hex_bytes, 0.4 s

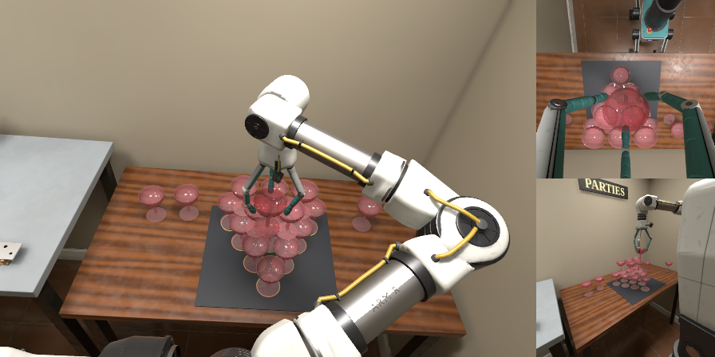R 54 641 563, -1 100 0, -86 -1 51, 76, tips 0 -44 199, 39 23 200, -38 22 199. Base. Camera 1733, 5 70 71, 100 -7 0

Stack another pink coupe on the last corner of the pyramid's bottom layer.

7AD7A6813800800800A6C800800800800800800800800800800800800
